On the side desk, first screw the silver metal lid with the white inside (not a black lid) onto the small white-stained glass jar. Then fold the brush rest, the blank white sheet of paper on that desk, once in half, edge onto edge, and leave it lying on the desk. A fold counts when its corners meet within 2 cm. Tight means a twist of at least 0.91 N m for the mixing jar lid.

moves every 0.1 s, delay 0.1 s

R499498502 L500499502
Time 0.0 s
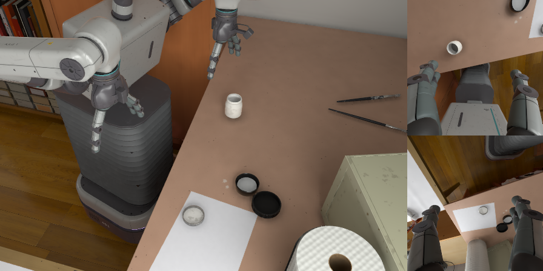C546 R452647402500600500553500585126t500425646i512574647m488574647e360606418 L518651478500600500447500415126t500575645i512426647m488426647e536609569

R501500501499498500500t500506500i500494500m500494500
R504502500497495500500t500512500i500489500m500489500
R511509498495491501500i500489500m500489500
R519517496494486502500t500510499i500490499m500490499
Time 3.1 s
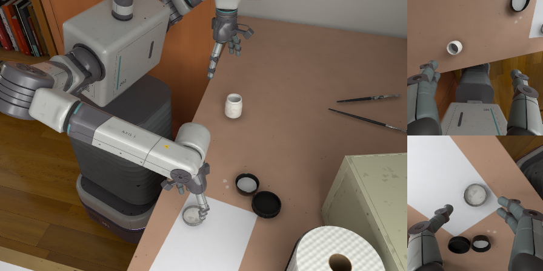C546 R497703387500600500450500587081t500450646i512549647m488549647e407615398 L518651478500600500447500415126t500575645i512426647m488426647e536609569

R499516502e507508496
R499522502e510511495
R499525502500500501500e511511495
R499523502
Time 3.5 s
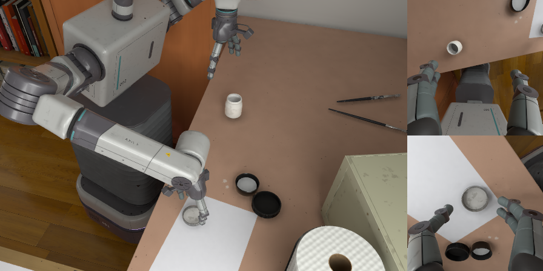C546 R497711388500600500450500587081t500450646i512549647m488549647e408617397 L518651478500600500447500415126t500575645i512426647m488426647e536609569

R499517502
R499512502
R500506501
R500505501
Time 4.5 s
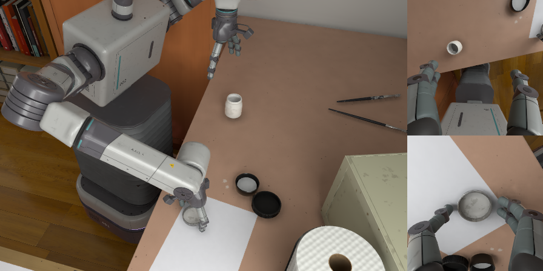C546 R497719388499600500450500587082t500450646i512549647m488549647e412620395 L518651478500600500447500415126t500575645i512426647m488426647e536609569

R499497502
Ri500495500m500495500
Rt500501500i500495500m500495500
Rt500501500i500495500m500495500
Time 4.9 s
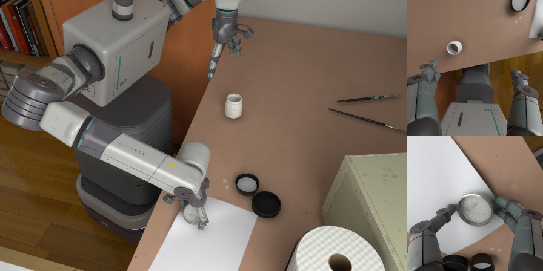C546 R497719388499600500450500587072t500455646i512545647m488545646e411620396 L519651478500600500447500415126t500575645i512426647m488426647e536609569

Ri500495500m500495500
R500498501t500504500i500495500m500495500
Rt500504500i500495500m500495500
Rt500504500i500495500m500495500
Rt500505500i500495500m500495500
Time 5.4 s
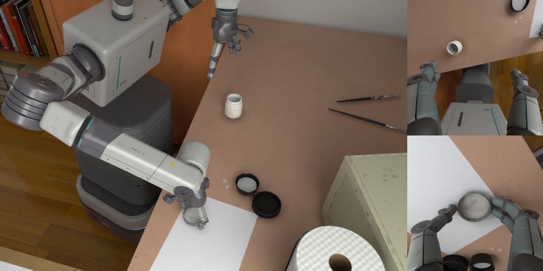C546 R497719388499600500450500587063t500458646i512538647m488538646e411620396 L518651478500600500447500415126t500575645i512426647m488426647e536609569

Rt500505500i500495500m500495500
Rt500501500i500499500m500499500
Rt500506499i500496499m500496499
Rt500510498i500492499m500493499
R499497501t500513498i500490499m500491499 Lt500497500i500503500m500503500
R499491501 L500499501499497501500t500492500i500509500m500509500
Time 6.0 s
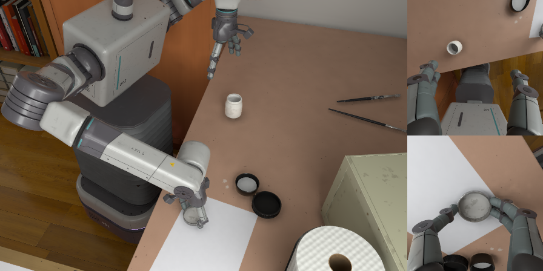C546 R497719388499600500450500587057t500461645i512534647m488535646e411620396 L518651478500600500447500415126t500574646i512427647m488427647e536609569

R499482502i500491498m500490499 L500498500497494502500t500488500i500512500m500512500
R499467504500498498500 L500498496495490504500t500489500i500511500m500511500
R498454505501496496500t500512498i500491498 L501497492493486506500t500491500i500511500m500511500
R496444507502492492500 L502497486492482509500t500493500i500511500m500511500
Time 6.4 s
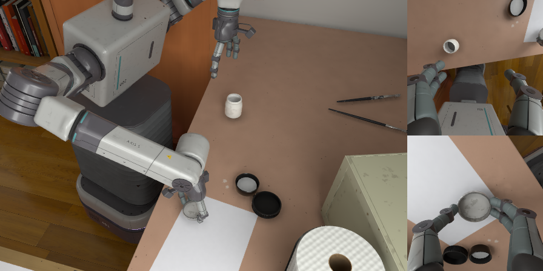C546 R497710388501600500448501586056t500461646i512534646m488535647e409617396 L519650476496600495457494410106t500562646i512439647m488439647e537609570

R495442509503488487500e461504498 L502496483491480512500t500495500i500504500m500504500
R494443511503484482500e454514495 L502497479491479514500t500495500i500504500m500504500
R493449511503481480500e454522494 L502496478492480515500t500497500i500500499m500500499
R494455511502480478500e458529494 L502496477493481516500t500496501i500508500m500508500
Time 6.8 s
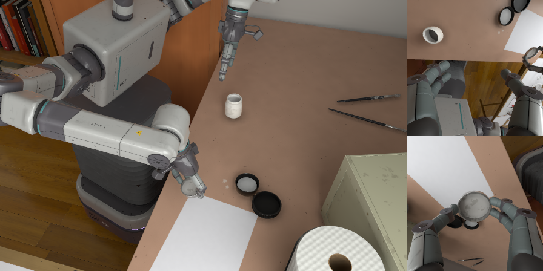C546 R496687392521598506434510575056t500461645i512534646m488535647e392618396 L519649467483596480486478403092t500556646i512446647m488446647e540613571

R495462511502480477500 L502497478493482517500t500501500i500501500m500501500
R496467510502480476500 L502497477494482519500t500497499i500502500m500502500
R497470509501481476500 L502496478495483519500t500488499i500509500m500509500
R497473510501481474500 L501497477495484520500t500499499i500499500m500499500e507516492
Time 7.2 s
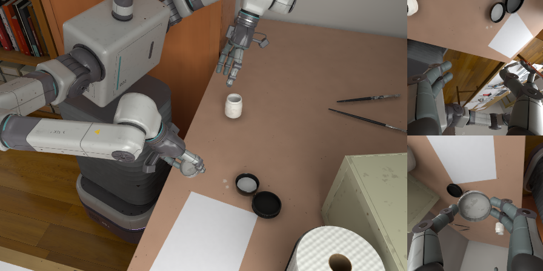C546 R495672396548586519423532555056t500461645i512534646m488535647e374633394 L520648457466588466518470406086t500553646i512450647m488450647e543619569

R497475510501482474500 L500497478496486521500t500501500i500498500m500498500e507516494
R497478509501483474500 L499497478497487522500e508521490
R498480509501484473500 L499498478497488522500e508523489
R499483508502485474500 L499500478498489522500
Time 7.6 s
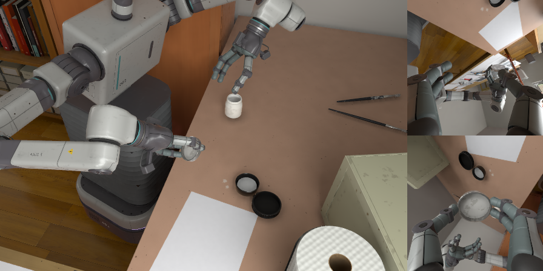C546 R494662400570563534428559536056t500461645i512534646m488535647e365650394 L519647447450573454544476414085t500552646i512450647m488450647e546625567

R500482508502486473500 L499497478498489523500
R500485509503488474500 L497497479498491523500
R500487510503489474500e494513504 L497499479499491524500
R502489509503490476500 L496499479500493524500
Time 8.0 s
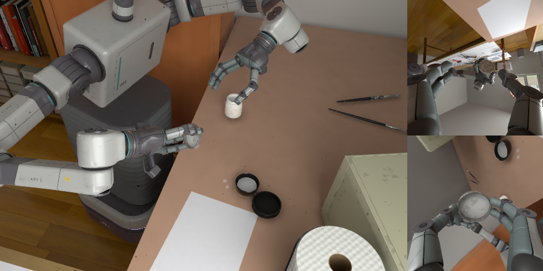C546 R495655403580533551449582527056t500461645i512534646m488535647e360664395 L519646437436553444562492422085t500552646i512450647m488450647e548635563

R502489509504492477500 L494499479500494524500
R503492508504493478500 L493502478500495524500
R504492507504494479500 L492500478500495524500
R504494507504496483500 L490500481500497520500
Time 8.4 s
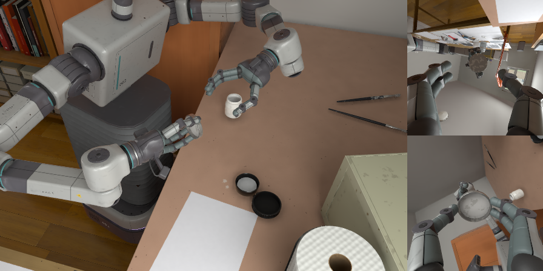C546 R496651406579504561474593527056t500461645i512534646m488535647e359667396 L516646427427530439567515427085t500552646i512450647m488450647e549646557

R503495507503497486500 L489500484499498517500
R502496506502498490500 L489500488499498511500
R501497504501499494500 L491500492500499506500
R500498503501500497500 L494499497
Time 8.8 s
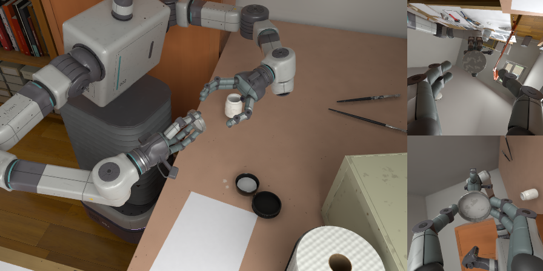C546 R498650407576488564489595531056t500461645i512534646m488535647e360665395 L512646420424515436565529429085t500552646i512450647m488450647e548655551

hold
hold
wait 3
R498498503 L499498502
R497498503 L499497503
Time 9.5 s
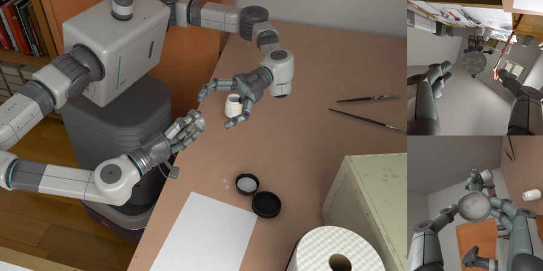C546 R498649408576487563491595531056t500461645i512534646m488535647e361664395 L511647419424514436564530429085t500552646i512450647m488450647e548656550

hold
hold
hold
L496499499t500498500i500501500m500501500
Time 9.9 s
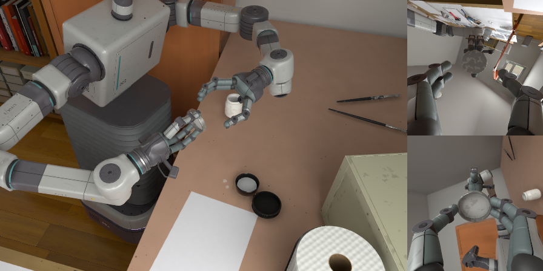C546 R498649408576487563491595531056t500461645i512534646m488535647e360665395 L511646420424514436564530429085t500552646i512450647m488450647e548656550

L492500496t500493500i500504500m500504500
L486502491t500497500i500502500m500502500
L482503487t500495500i500504500m500504500
L481503486t500489499i500509500m500509500
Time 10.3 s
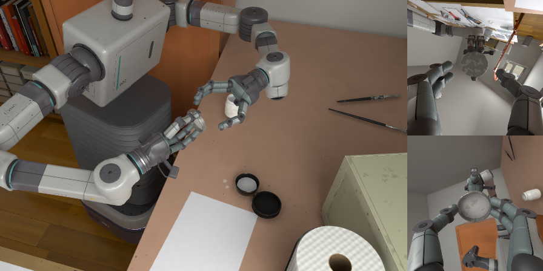C546 R498649408576487564491595531056t500461645i512534646m488535647e360665395 L507647416424514437564530429079t500548646i512452647m488452647e547656548

L483501488t500501500i500502500m500502500
R499498503 L487500491t500505500i500498500m500498500
L490500494
hold
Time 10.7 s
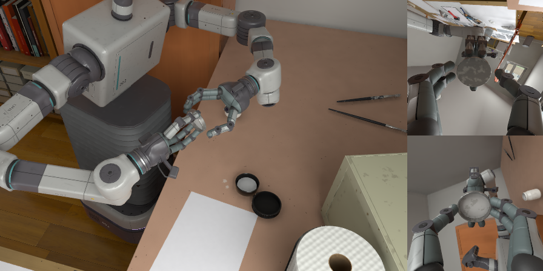C546 R498649408576487564491595531056t500461645i512534646m488535647e360665395 L501648411424514437564530429076t500547646i512454647m488454647e545657543

Lt500501500
L500498502
hold
Lt500496500i500503500m500503500
Lt500494500i500505500m500505500
Lt500495500
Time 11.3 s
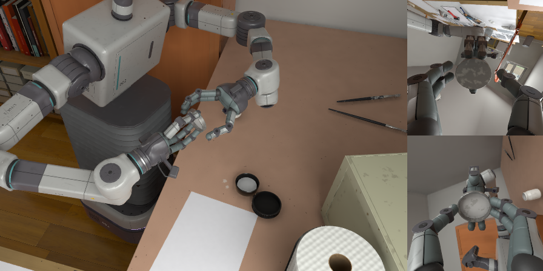C546 R498649408576487564491595531056t500461645i512534646m488535647e360665395 L500649410424514437564530429079t500549646i512453647m488453647e544657542

Lt500497500i500505500m500505500
Lt500497500i500505500m500505500
Lt500496500i500505500m500505500
Lt500496500i500505500m500505500
Lt500495500i500505500m500501500
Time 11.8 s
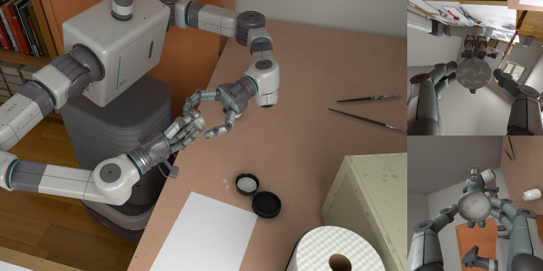C546 R498649408576487563491595531056t500461645i512534646m488535647e360665395 L500649410424514437564530429065t500542646i512460647m488460647e544657542

Lt500495500i500505500
Lt500495500i500500499m500499500
Lt500499500i500499500
Lt500493499i500507499m500507499
Lt500485497i500515498m500514498
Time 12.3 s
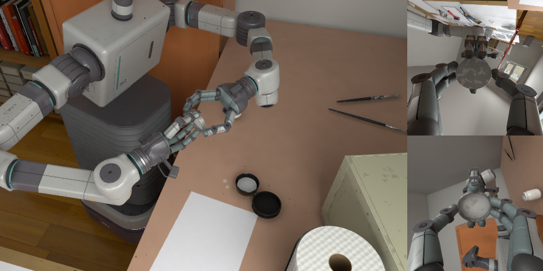C546 R498649408576487563491595531056t500461645i512534646m488535647e360665395 L500649411424514437564530429056t500536645i512463646m488462646e545657542

Lt500478494i500520496m500520497
Lm500518497
Lt500477494i500520496m500519497
Lt500478494
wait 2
Rt500506499i500496499m500495499
Rt500499500i500499500m500499500
Ri500501500m500501500
Rt500499500i500502500m500502500
Rt500499500i500503500m500503500
Rt500498500i500503500m500503500
Rt500491500i500510500m500510500
Ri500510500
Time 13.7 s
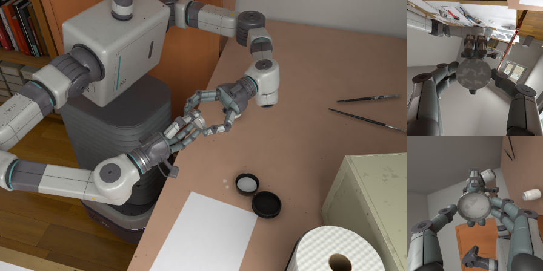C546 R498649408576487564491595531062t500458645i512537647m488537647e360665395 L500649410424514436564530429055t500535645i512464646m488462646e545657542

Rt500495500
hold
Rt500501500m500502500
hold
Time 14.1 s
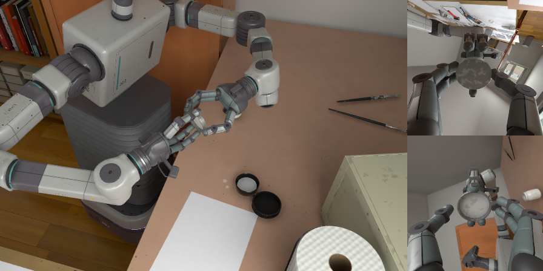C546 R498649408576487563491595531078t500452646i512547647m488547647e360665395 L500649410424514436564530429055t500535645i512464646m488462646e545657542

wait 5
Re504500499
hold
Ri500501500e503503499
R496499501t500494500i500506500m500506500e502508500 L502498504
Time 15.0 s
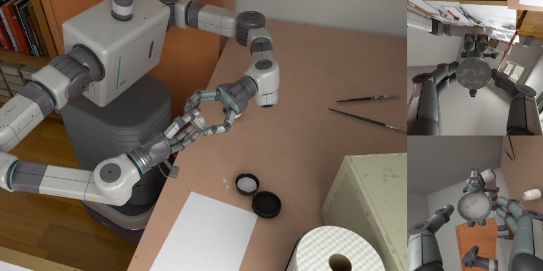C546 R498649408576486564491595531078t500452646i512547647m488547647e361666395 L500649410424514437564530429055t500535645i512464646m488462646e545657542

R492500498t500488500i500512500m500512500e500516502 L505498507
R487508501498499499500t500484500i500516500m500516500e496523506 L511498514
R483518508495499498500e494530510 L517498521
R485525521488497494500e495524509 L522499528502500499500
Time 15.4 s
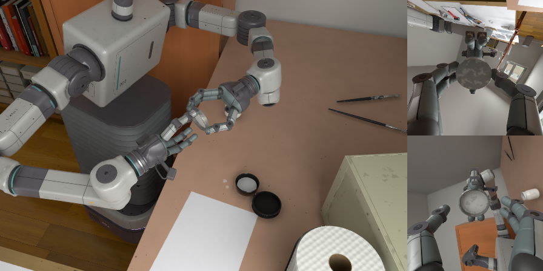C546 R495652407576487564491595530104t500439646i512560647m488560647e359678398 L504649414424514436565530430055t500535645i512464646m488462646e547657547

R493530534481495489500 L524502533507500497500
R500531543475494485500 L526502535511499495500
R504529544474495484500 L525503535513499493500e505472525
R506528543475496484500 L524503534515499492500
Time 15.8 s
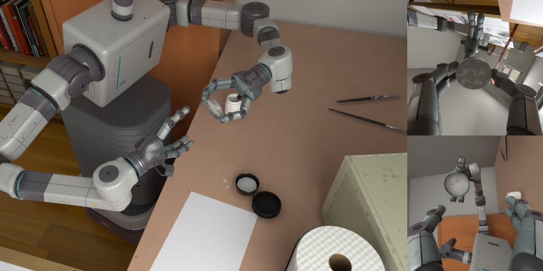C546 R492663419571492570503600507111t500435646i512564647m488563647e359683400 L512650425425522437566533433055t500535645i512464646m488462646e550653556

R506524539478497485500 L521503533515499492500
R506521534482497487500 L521505533516498491500
R505515526486498489500 L521506533516498491500
R505512522488499491500 L520505532516498491500
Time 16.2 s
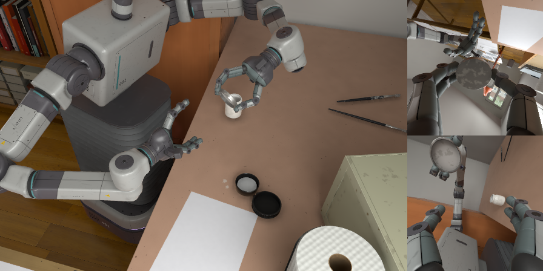C546 R495675436566501575527593475111t500435646i512564647m488563647e363688400 L523653440431545443573539443055t500535645i512464646m488462646e550639568

R505512522488499491500e509509499 L520506531516498490500
R507515527485499489500 L519505531515498490500
R509519534481499486500 L518506531515498490500
R511523540478499484500 L518507531516498489500e493478507
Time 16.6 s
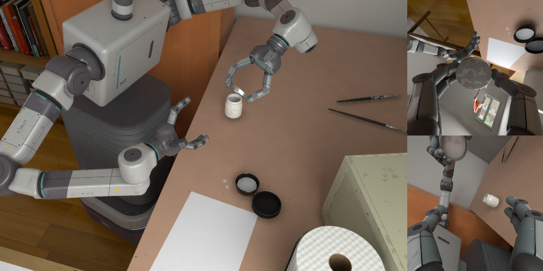C546 R498680444565505576538584461111t500435646i512564647m488564647e365691400 L531656451439563452579540453055t500535645i512464646m488462646e549632572

R512524542478500483500 L518508530516498489500e492479504
R513524541478500483500 L517508530515497488500e492480505
R514523540478501484500 L517509530514497488500
R514521539478501485500 L516509530514497487500
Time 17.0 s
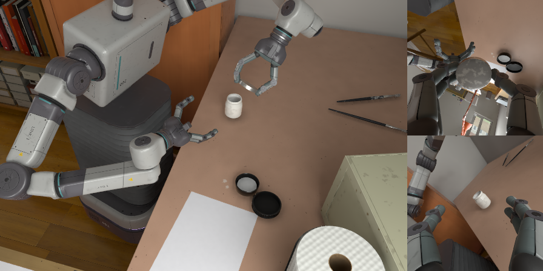C546 R503691460567512573556557440111t500435646i512564647m488564647e372701402 L539660463452580465586537465055t500535645i512464646m488462646e546624576

R514522537479501486500 L515513529514496487500
R515521534481501487500 L515512528513496486500
R514519531483501489500 L514513528513496486500
R513517527485502491500 L513514526512496486500
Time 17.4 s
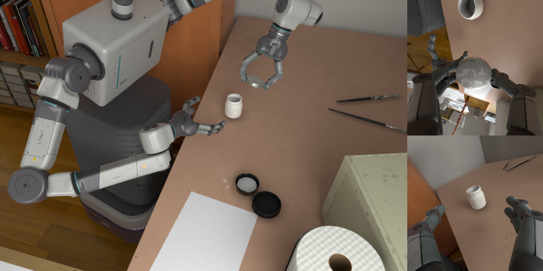C546 R509701475571518568564524427111t500435646i512564647m488564647e381707403 L546666475469593480594526476055t500535645i512464646m488462646e543617580

R512515523487502493500 L511516524511495485500
R511513519490501495500 L508517520509496486500e496494501
R510511516493501497500 L504517515508496487500e499499498
R510509513496500498500 L501516509506497490500e500500495
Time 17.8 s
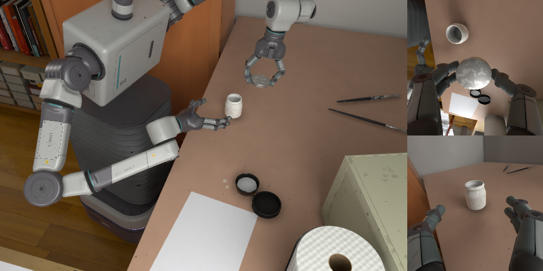C546 R514707485575522563564504423111t500435646i512564647m488564647e390710403 L551673485489599493598510485055t500535645i512464646m488462646e540613582

R509506511498500499500 L499511504504498493500
R505504507 L498505501
L498502501
hold
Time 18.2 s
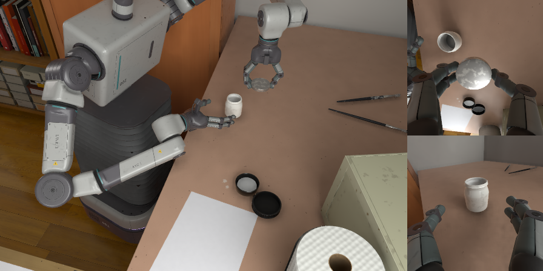C546 R518711489575523562564500423111t500435646i512564647m488564647e395713405 L552678488500600500599500488055t500535645i512464646m488462646e540612582

hold
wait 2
L499498500
R500499499
L498498500
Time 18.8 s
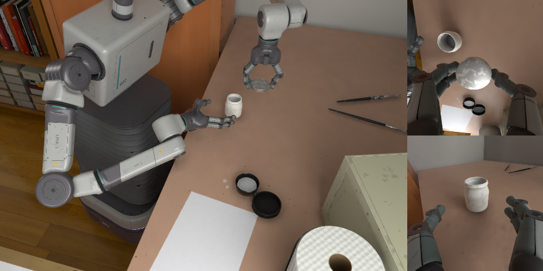C546 R518711489575523562564500423111t500435646i512564647m488564647e395713405 L552678487499600500599501488055t500535645i512464646m488462646e540612581

L498499500
hold
hold
R503499504t500504500i500497500m500498500
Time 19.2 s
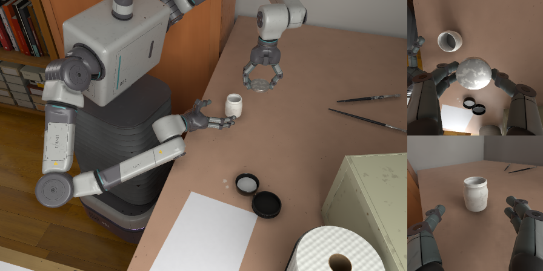C546 R518711488575523562564500423111t500435646i512564647m488564647e395713405 L551678487499600500599501488055t500535645i512464646m488462646e540612581

R508501508t500507500i500495500m500496500
R516503514t500506500
R523505519t500503500i500495500m500496500
R529507525t500501500i500495500m500496500
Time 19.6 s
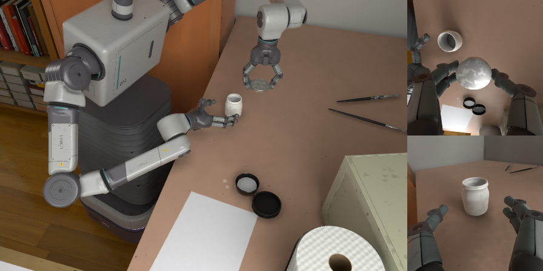C546 R525713493575523562564500423101t500441646i512559647m488560647e403718409 L551678487499600500599501488055t500535645i512464646m488462646e540612581

R531508526t500501500i500495500m500496500
R530507525t500502500i500495500m500496500
R527506522500501500500t500503500i500495500m500496500
R519506516t500503500i500495500m500496500
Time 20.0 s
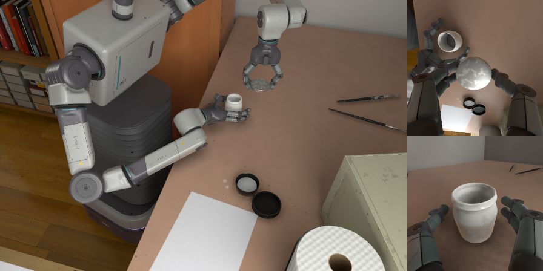C546 R535715502575522562564499423095t500443646i512554647m488556647e414722415 L551678487500600500599500488055t500535645i512464646m488462646e540612581

R501499499500500500500t500503500i500495500m500496500
Rt500503500i500495500m500496500 L500499500
Rt500503500i500495500m500495500
Rt500504500i500495500m500495500
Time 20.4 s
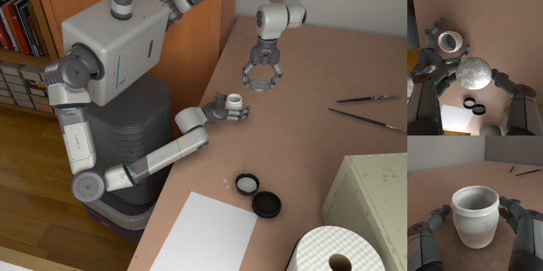C546 R535715502575522562564499423087t500446646i512548647m488551647e415723416 L551678488499600500599500488055t500535645i512464646m488462646e540612581

Rt500504500i500495500m500495500
R500498500t500504500i500495500m500495500
R499494501t500504500i500495500m500495500
R497491501t500504500i500495500m500495500
